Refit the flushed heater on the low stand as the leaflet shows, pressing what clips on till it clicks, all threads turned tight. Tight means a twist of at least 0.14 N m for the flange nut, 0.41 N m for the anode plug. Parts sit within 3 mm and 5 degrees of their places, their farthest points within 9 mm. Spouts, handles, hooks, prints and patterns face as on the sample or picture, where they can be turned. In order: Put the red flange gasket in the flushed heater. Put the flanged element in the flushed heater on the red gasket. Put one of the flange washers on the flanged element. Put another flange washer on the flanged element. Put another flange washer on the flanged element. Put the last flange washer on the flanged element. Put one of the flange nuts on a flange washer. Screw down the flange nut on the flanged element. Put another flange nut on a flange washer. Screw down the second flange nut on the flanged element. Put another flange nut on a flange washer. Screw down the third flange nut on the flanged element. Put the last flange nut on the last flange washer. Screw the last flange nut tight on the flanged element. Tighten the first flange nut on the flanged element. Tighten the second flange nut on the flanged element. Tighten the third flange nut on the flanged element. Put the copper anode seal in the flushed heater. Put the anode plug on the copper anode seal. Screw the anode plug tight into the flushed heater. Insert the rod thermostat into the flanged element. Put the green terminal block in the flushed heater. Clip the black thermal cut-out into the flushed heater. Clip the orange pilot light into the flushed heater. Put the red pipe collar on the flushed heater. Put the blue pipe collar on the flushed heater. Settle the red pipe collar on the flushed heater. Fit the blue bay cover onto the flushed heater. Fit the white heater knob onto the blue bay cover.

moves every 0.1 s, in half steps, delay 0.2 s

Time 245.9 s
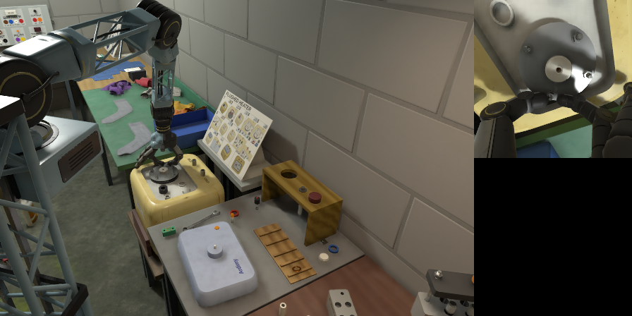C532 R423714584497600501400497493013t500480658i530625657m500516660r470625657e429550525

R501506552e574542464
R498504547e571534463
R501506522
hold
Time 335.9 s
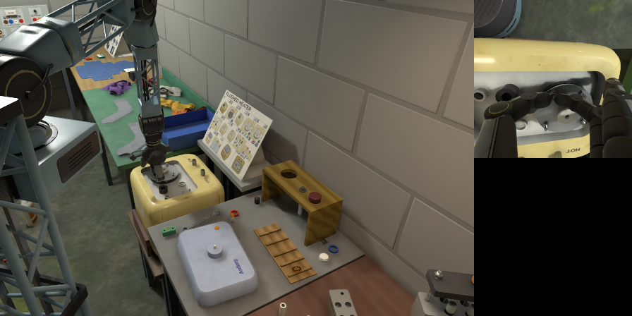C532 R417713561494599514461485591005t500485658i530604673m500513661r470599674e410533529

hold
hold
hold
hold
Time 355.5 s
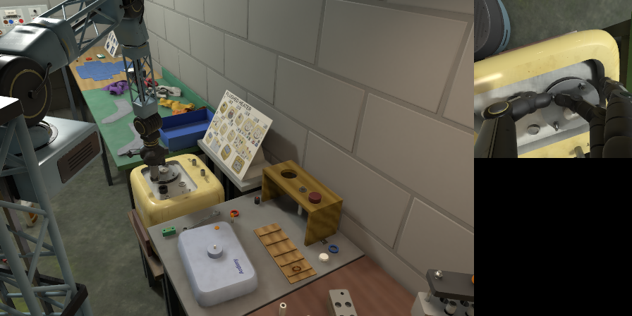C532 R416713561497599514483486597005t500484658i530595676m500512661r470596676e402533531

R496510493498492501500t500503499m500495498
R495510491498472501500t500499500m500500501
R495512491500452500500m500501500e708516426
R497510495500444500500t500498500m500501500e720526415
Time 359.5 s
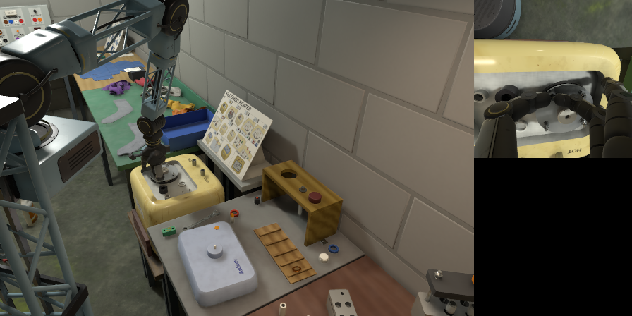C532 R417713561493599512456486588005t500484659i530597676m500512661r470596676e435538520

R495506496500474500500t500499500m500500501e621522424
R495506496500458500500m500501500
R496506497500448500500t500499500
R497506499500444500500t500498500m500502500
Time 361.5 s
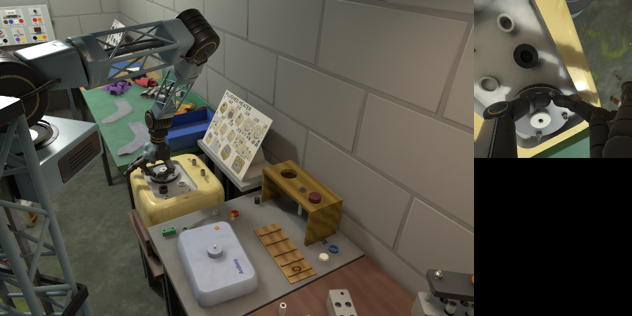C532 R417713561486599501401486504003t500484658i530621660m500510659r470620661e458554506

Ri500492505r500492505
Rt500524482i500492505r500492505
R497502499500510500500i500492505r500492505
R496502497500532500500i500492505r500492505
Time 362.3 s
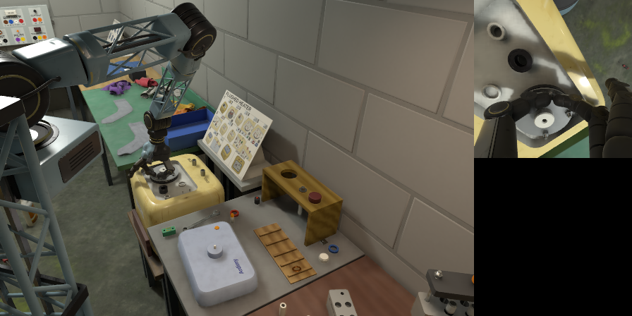C532 R417712561486599505404486523003t500485659i530602673m500510660r470601674e454549509

R494508497497568499500t500524481r500498500e499466494
R494508494497570499500r500498501
R495510496497572499500r500498501
R495508496497572499500m500466472
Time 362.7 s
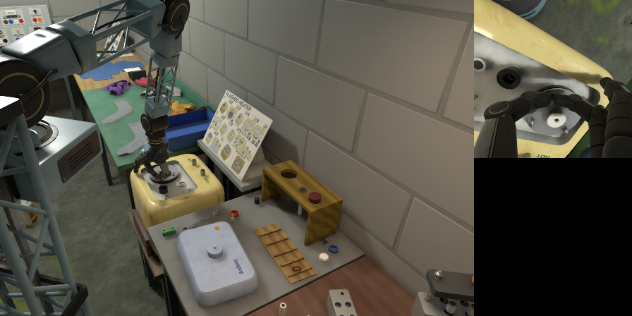C532 R417712561489599510424485564003t500485659i530595676m500511660r470597675e433537521

R499508498499564498500t500521484m500466471
R499508498499538498500r500499500
hold
R498508496497502499500
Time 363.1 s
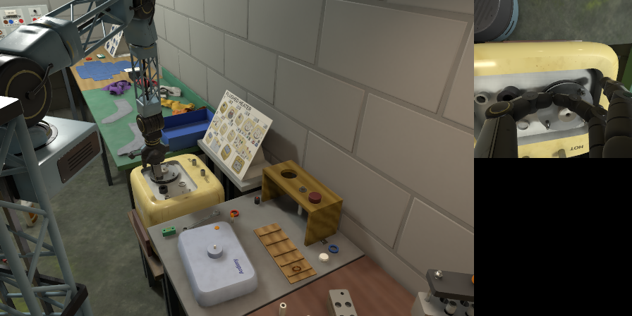C532 R417712561495599514464485592000t500487657i530595676m500510660r470595676e408532529

hold
hold
R498510496498498501500t500514490m500476483
R495514496498492501500t500504498m500493497
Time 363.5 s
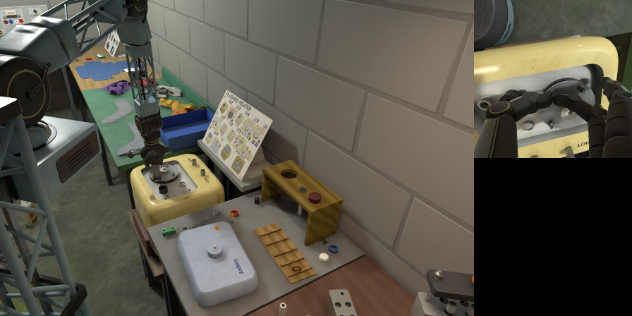C532 R417712561496599514470486594000t500487658i530595676m500510660r470594676e406532530

R495514496498476501500t500499500m500500501
R493516495498460501500m500501500
R492516493498446501500t500499500
R493516495498436501500t500498500m500502500
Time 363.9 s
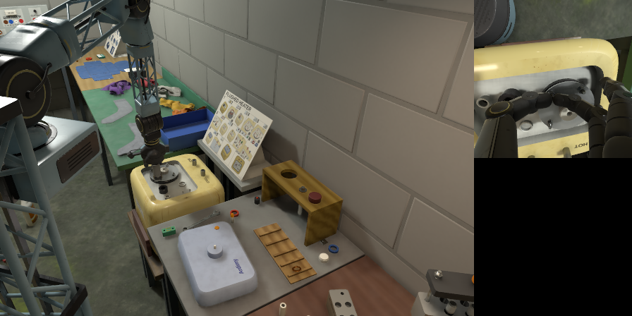C532 R417712561495599513463486592000t500486658i530595676m500510660r470594676e409532529

R496512497498430501500t500495500m500504500
R498508501501428502500t500493501i500513494m500507500r500513494
R499506503501430502500t500498501i500529482m500500499r500530481
R495506503501450502500t500510496i500524485m500483491r500524485
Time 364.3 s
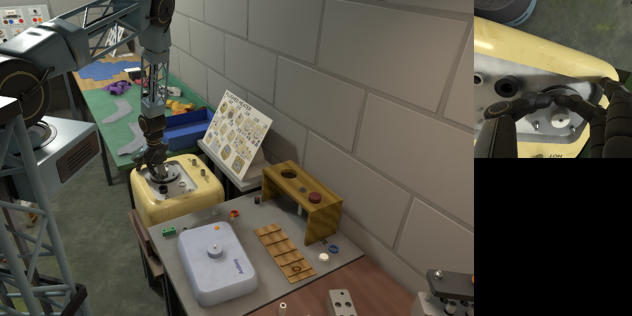C532 R416713561490599510428487568004t500485657i530595676m500512660r470594676e429536522

R491504500500476500500t500520489i500508495m500469480r500508495
R492504498t500523485i500494505m500466474r500493505e600524429
Rt500523484i500492506m500468475r500492506e597524431
Rt500524484i500492506m500468475r500492506
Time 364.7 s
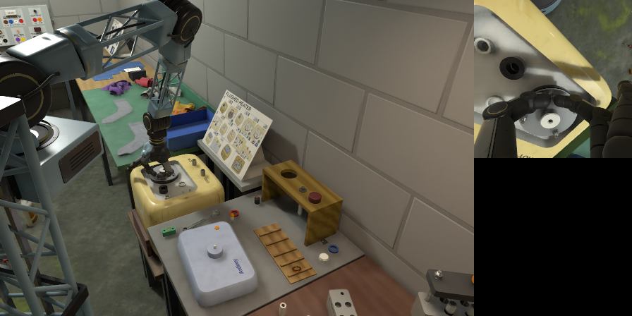C532 R417712561487599506409486539004t500484657i530619662m500510658r470619662e444543515

Rt500524483r500492505
Ri500495503m500467474
Ri500498501r500497502
Rr500496502
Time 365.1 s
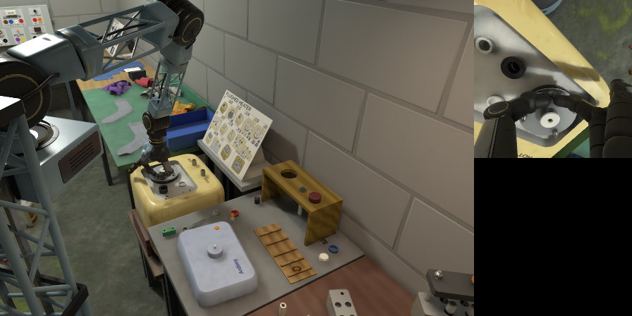C532 R417712561488599506409486539003t500484658i530610669m500510659r470609669e446543514

Ri500497502r500496502
Ri500495503r500497501
R492510498498514501500i500496502r500497501
R491510496498534501500r500496502
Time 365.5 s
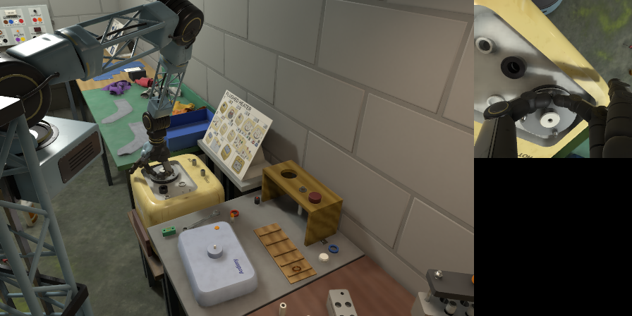C532 R417712561488599506409486539003t500484658i530606671m500510660r470602673e446543514

R491510496498552501500i500498501r500495502
R490512494498562501500i500497502r500495502
R489514492497568499500i500496502m500467473
R489514492497570499500i500498501r500498501
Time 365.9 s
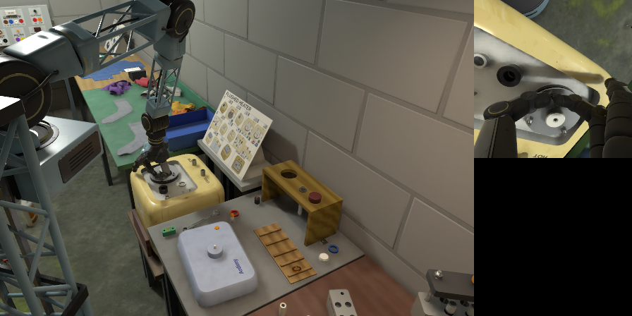C532 R417712561489599509422486561003t500484659i530602673m500511660r470597675e439540517

R490514494499568498500
R493512495499546498500t500524482i500499500
R494512497
Ri500498500
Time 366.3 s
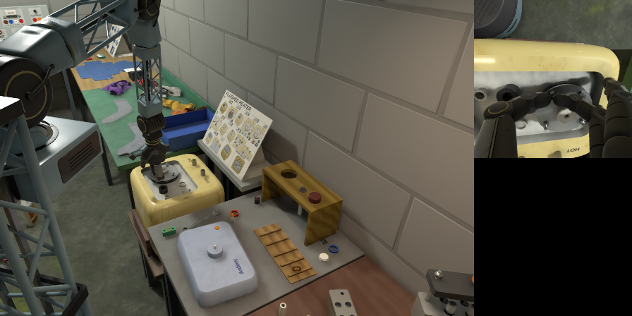C532 R417712561494599513458486589003t500484659i530599675m500511660r470595676e414533528

Ri500497501
R499508498i500497501
hold
hold
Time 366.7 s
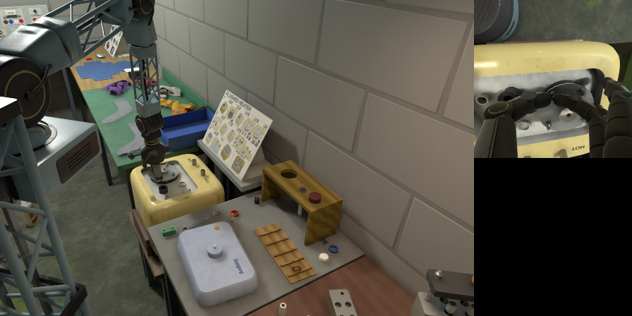C532 R416712561495599513461487591003t500484659i530596675m500511660r470594676e411533529

hold
R495512496500498500500t500522484m500469476
R493514495500494500500t500511493m500484491
R493516495498482501500t500499500m500499500
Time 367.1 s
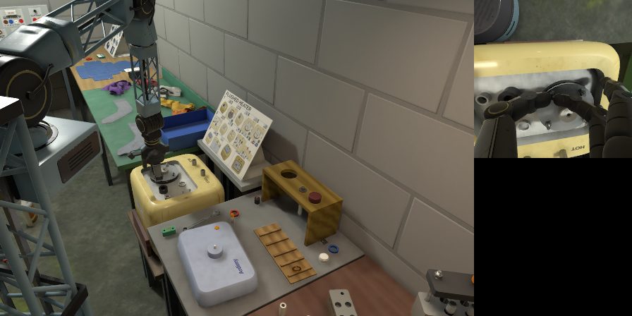C532 R416712561495599512461487591003t500484659i530595676m500511660r470594676e411532529

R493516495498468501500m500500501
R494516494499452503500t500499500m500501500
R495514496501442502500t500499500
R498508501501438502500t500498500m500502500
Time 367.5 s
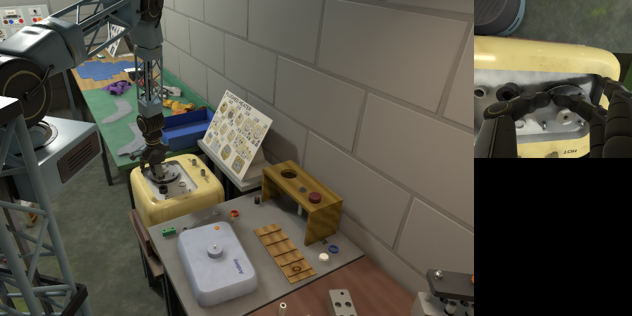C532 R416712561493599511446487583005t500483659i530595676m500511660r470594676e417533527

R498506501501436502500t500495500i500505497m500506501r500506497
R498506501501438502500t500505497i500529482m500496498r500529481
R496506500500460500500t500515491i500523486m500480488r500524486
Rt500524485i500509494m500468477r500510494
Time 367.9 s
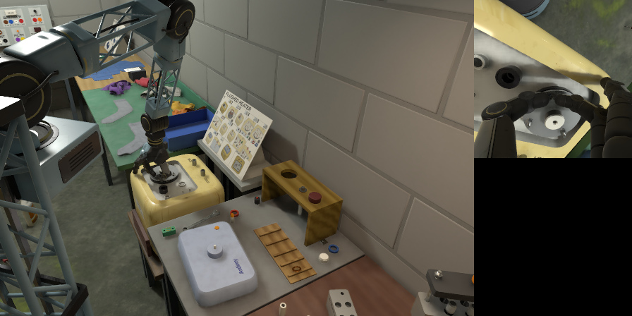C532 R417713561488599507415486551011t500480659i530597675m500514660r470597675e439540518

R493506499t500501499i500507493m500499500r500509493
Rt500510494i500506495m500486492r500503497
Rt500519488i500506495m500475482r500503497
Rt500523484i500499501m500469476r500495504
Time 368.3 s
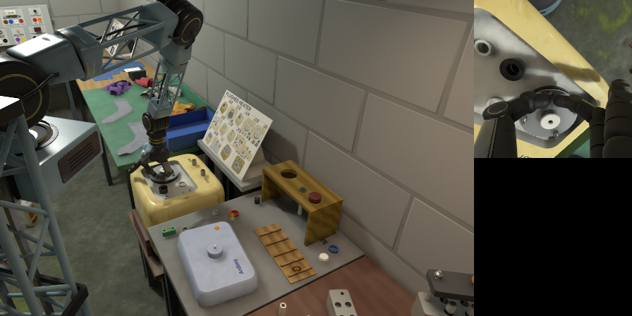C532 R417713561488599506410486540004t500483658i530614666m500510658r470617664e446544514

R495506498500500500500i500495504r500492506
Rt500524483i500496503m500467475r500492506
Ri500496503r500492506
Ri500496502r500492505
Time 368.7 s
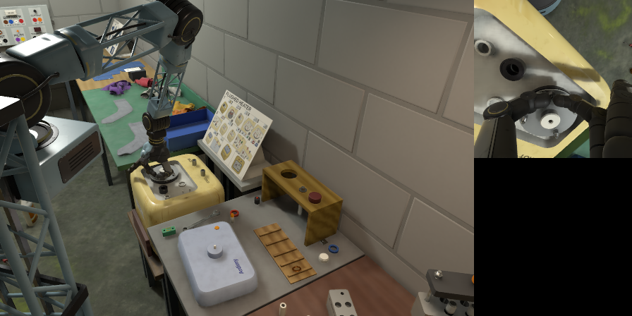C532 R417712561488599506410486540003t500484658i530613667m500510659r470614666e445543514

Ri500497502r500493505
Rr500497502
R495510498498504501500i500495503r500497501
R495510498498520501500i500497502r500502499
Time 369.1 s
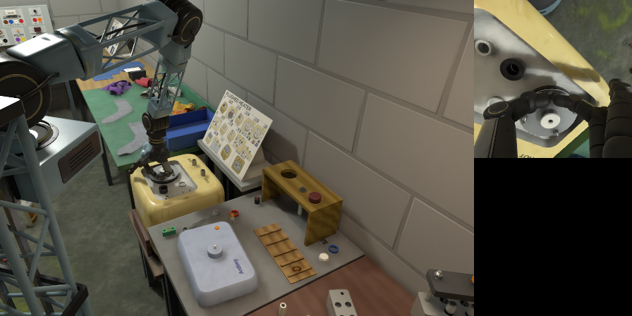C532 R417712561488599506410486540003t500484659i530608670m500510659r470606671e445543514

R492510498498538501500e554500461
R491512496498554501500i500498501r500506496e534488474
R490514494498564501500t500524482i500499500e516484487
R492514493497566499500i500499500e500482496
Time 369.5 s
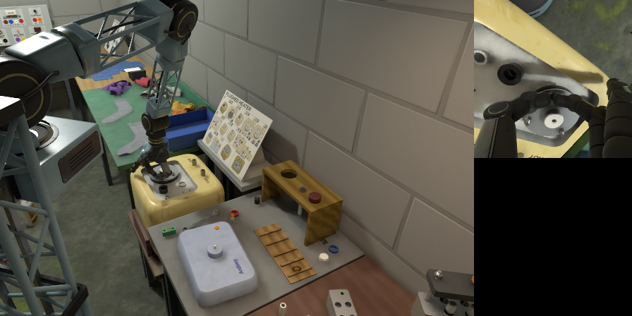C532 R417712561489599508418486556003t500484659i530606672m500510659r470605672e442541516

R492516493497564499500i500498501e496484497
R492516493499542498500i500496502m500467473e538498481
R493516495499518498500i500495502e587510463
Ri500496502e615512452
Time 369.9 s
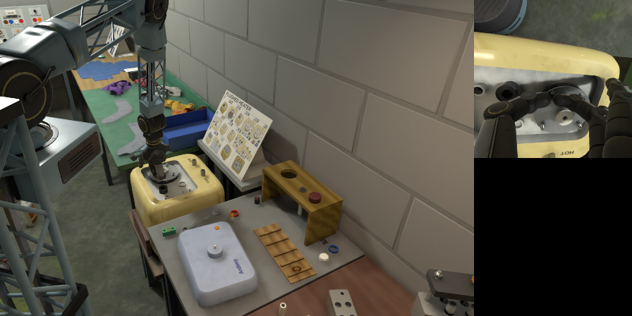C532 R416712561493599512450486585004t500484659i530603673m500511660r470603673e420534525

R494516494i500496502e617512451
Ri500496502e617510451
Ri500497501e618514453
Re618514453
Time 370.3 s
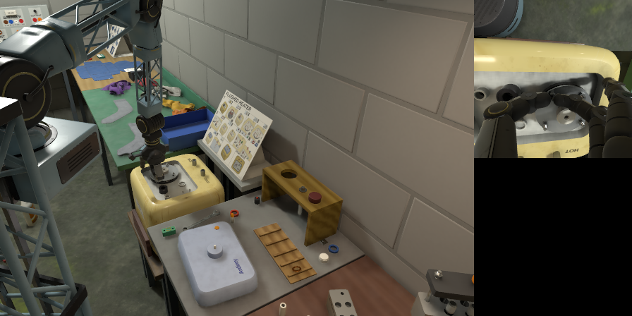C532 R416712561494599512452486587004t500484659i530598675m500511660r470603673e417533527

Ri500498500e618516453
R494510494i500499500
hold
hold
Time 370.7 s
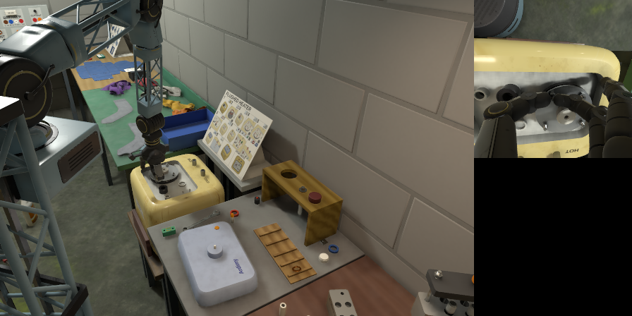C532 R416712561494599512452487587003t500484659i530594676m500511660r470603673e416533527

Rt500524481m500467473
hold
R495510496497500499500t500517489m500476484r500503498
R496514497496496497500t500504498m500493497r500501500
R498514501496488497500t500499500m500500501
R498514501497472499500m500501500
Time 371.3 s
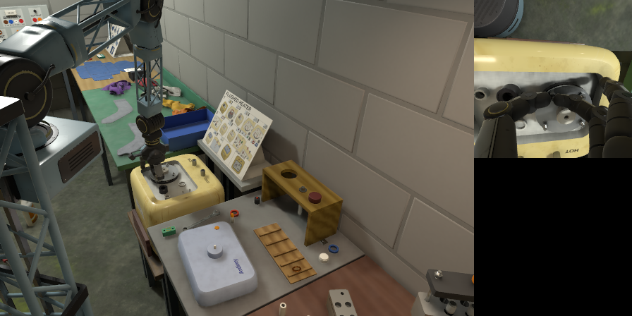C532 R416712561494599511452487587003t500484659i530594676m500510660r470603673e417533527

R500514500500454500500t500499500
R500510500501440502500m500502501
R497508499500432500500t500497499i500503499m500505500r500501500e683550397
R497508499500434500500t500503498i500529481m500501500r500521484e675562395
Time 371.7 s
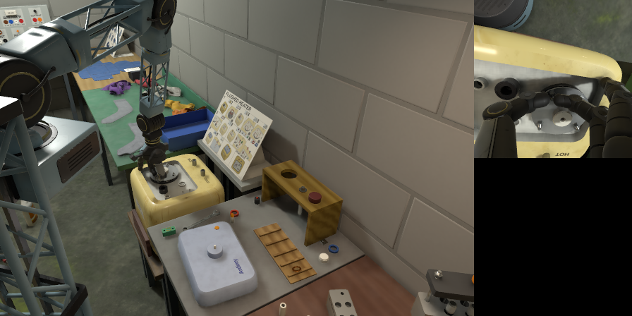C532 R417713561494599509436489576006t500482659i530596676m500511660r470604673e428537523

R497506499500458500500t500511494i500525485m500486493r500517488e640546409
Rt500520488i500513492m500472482r500511491
Rt500524484i500492505m500465473r500499500
Ri500492506m500465472r500492506
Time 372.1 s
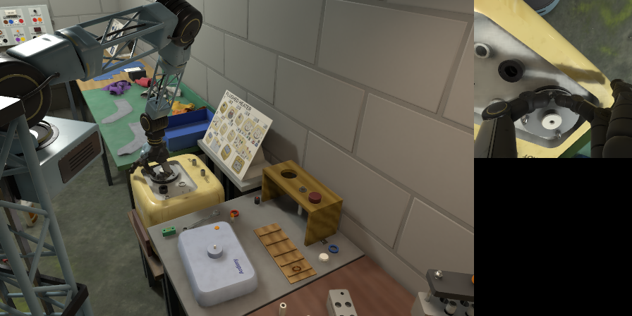C532 R417713561490599506411489544006t500484658i530616664m500513660r470616664e446544514

Ri500492505m500465471r500492506
Ri500492505m500464470r500492505
Ri500492505r500492505
Ri500492505r500492505
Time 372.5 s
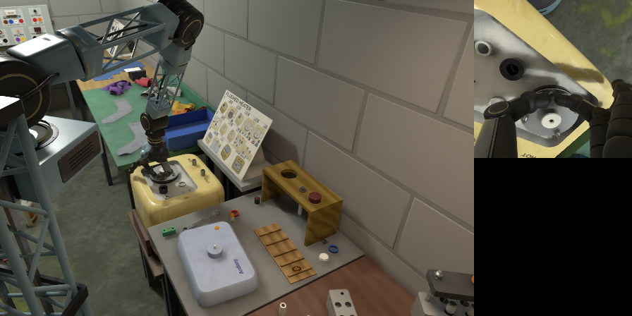C532 R417713561490599506410489543005t500484658i530611668m500512661r470613667e446544514

R496508500498502501500i500492504r500492505
R496508500498516501500r500492504
R495508498500530500500i500495502r500495502
R495508498499538498500i500496502r500496502
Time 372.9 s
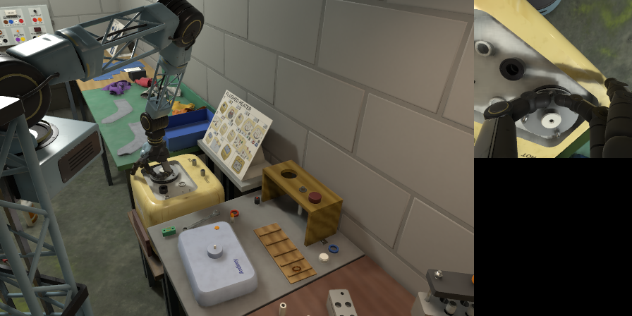C532 R417713561490599506411489543005t500484658i530601673m500512661r470603672e446545514

R495508498499536498500r500496502
R495508498498524501500e571506451
Re587512443
hold
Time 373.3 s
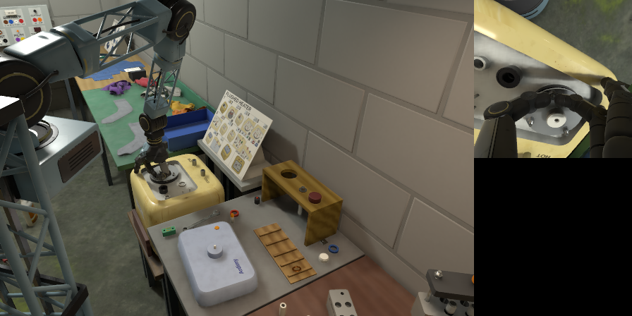C532 R417713561492599508422489562005t500484659i530596676m500512661r470597675e439541518

hold
Rt500518488m500471479
Rt500507496m500489494
R495506498t500499500i500499500m500500501
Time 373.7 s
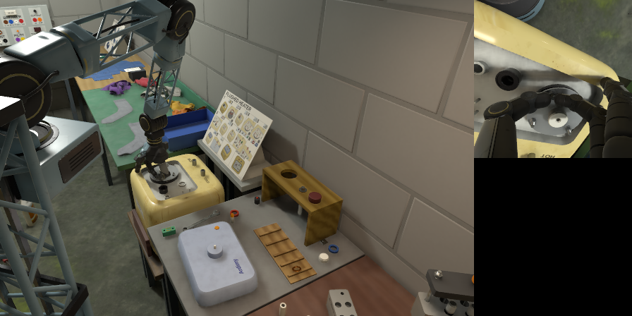C532 R417713561492599508425489565005t500484659i530596676m500512661r470595676e440541517

R495504498i500501500m500501500
R495492498499500498500t500499500i500501500
R496478502499496498500t500499500m500502500
R503468519500482500500t500497500i500503498m500504500r500504498
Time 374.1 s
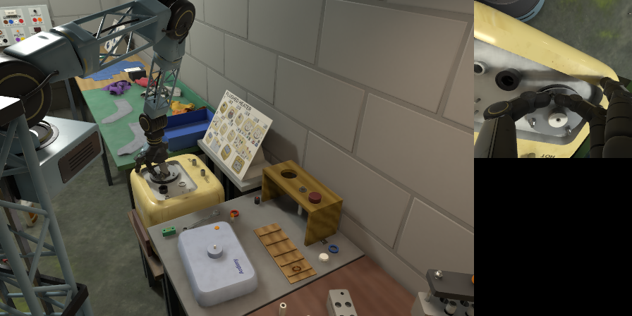C532 R417713561492599508425489565006t500483659i530595676m500512661r470595676e440541518

R508466535501466502500t500497499i500515491m500504499r500516491e642526401
R514474550501456502500t500498499i500517490r500522486e650552395
R517488559501452502500i500516490r500522486e632568404
R516500566501452502500i500514490r500514490e607578421
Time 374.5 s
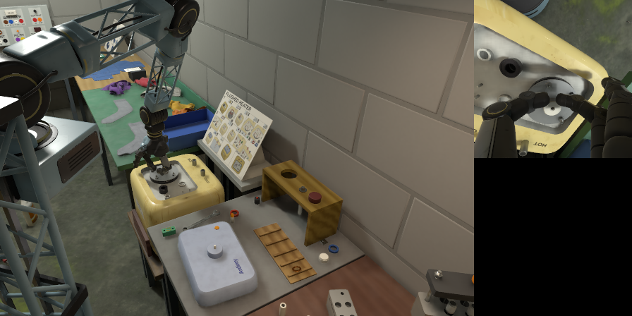C532 R418706565491599507417488555011t500481659i530600674m500516661r470599674e445539513

R514508567501452502500i500512491r500509493
R515518565501450502500
R515528556501454502500i500504496r500505496
R508532535501468502500i500501499
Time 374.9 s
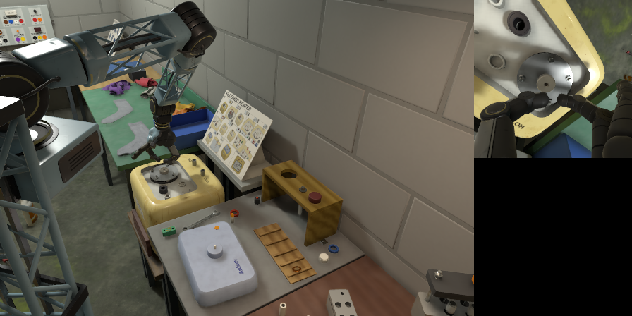C532 R422703578488599504404487523013t500481658i530620661m500517660r470620661e455551508

R500530516500482500500t500501500i500501499
R497518504500492500500
hold
hold
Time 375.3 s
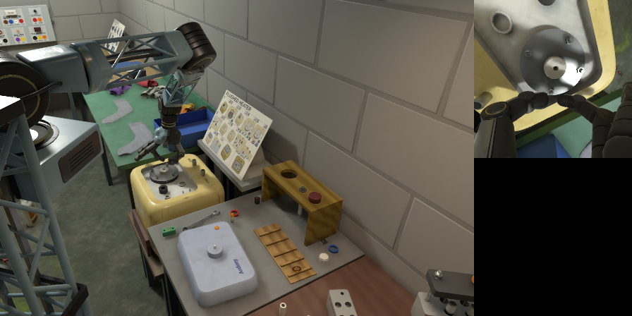C532 R424708586486599501401486499013t500481658i530624657m500517660r470624657e455563508

hold
R496504502
hold
R497502504
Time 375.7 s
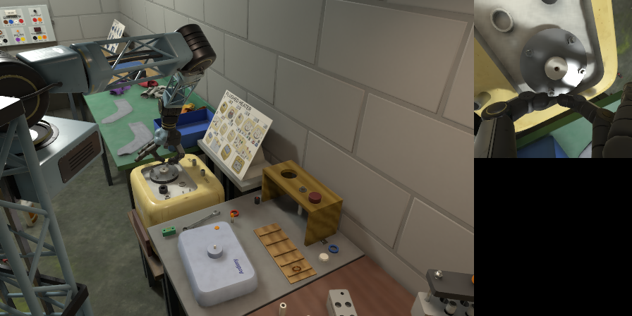C532 R424709585485599501401485498012t500482658i530625657m500517660r470625657e455564508

R497500504
hold
hold
hold
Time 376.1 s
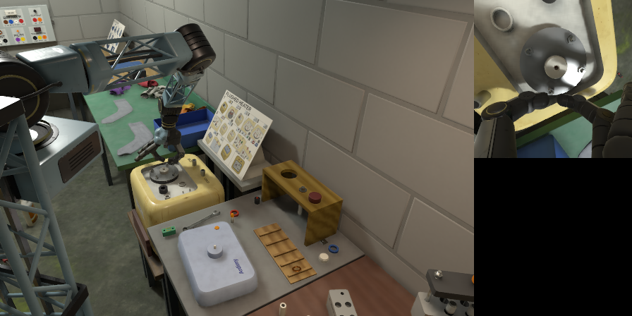C532 R424708586485599501401485498012t500482658i530625657m500517660r470625657e455564508

R497510499
R497516499499500498500
R497520499
R496520502
R496518502
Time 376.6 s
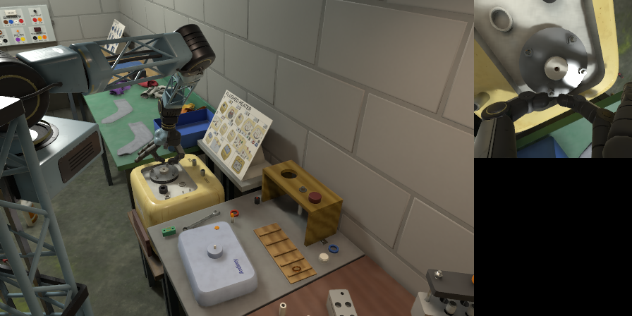C532 R424710586486599501401486498012t500482658i530625657m500517660r470625657e455564509

R496514502
R496510500
hold
Rt500501500m500498500
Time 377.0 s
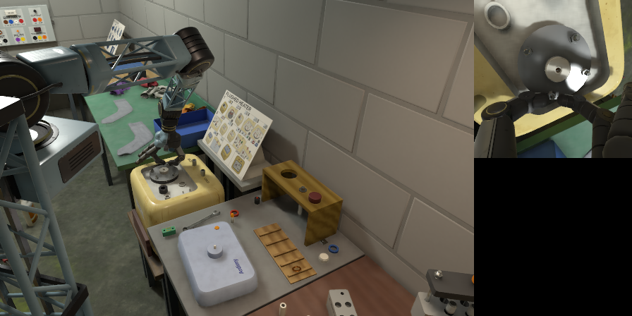C532 R424713586486599501401486498012t500482658i530625657m500517660r470625657e454566509

R498504501t500504500m500495500
Rm500495500
Rt500504500m500495500
Rt500499500m500498500
Rt500504497i500497502m500491495r500498502
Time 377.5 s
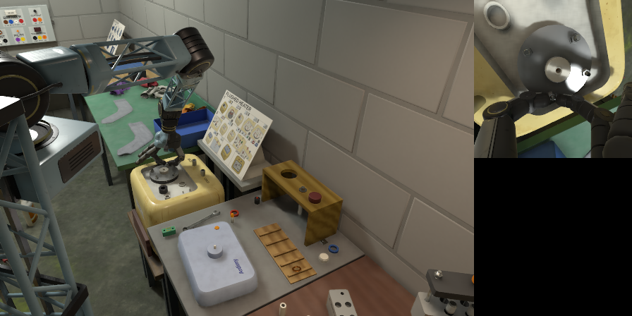C532 R424713586486599501401486498007t500484658i530625657m500514660r470625657e454566509

Rt500512492i500494505m500479486r500495505
Rt500520486i500493506m500470476r500493506
Rt500522484i500492506m500466472r500492507
Rt500524484i500492506m500465472r500492506
Ri500492506r500492506
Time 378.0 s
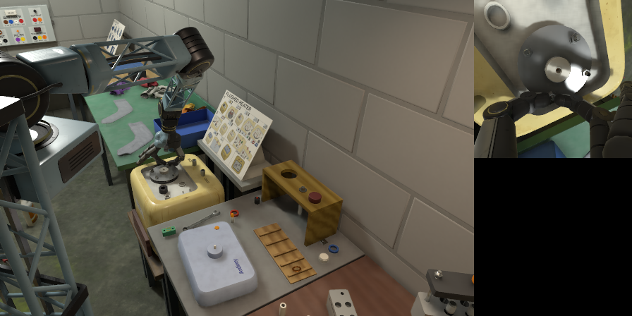C532 R424713586486599501401486498005t500484658i530620661m500512660r470621661e454566509

Ri500492505m500465471r500492506
Ri500492505r500492505
R496506500500502500500i500492505m500464470
R496506500500518500500i500492505r500497502e557514450
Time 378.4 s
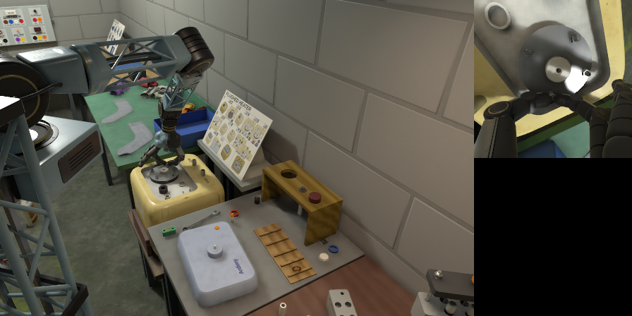C532 R424713586486599501401486498005t500485658i530611668m500513661r470612668e454566509

R496506500498536501500i500492505r500496502
R496506500498556501500
R496506500500568500500
R496506500499574498500i500499500r500496502
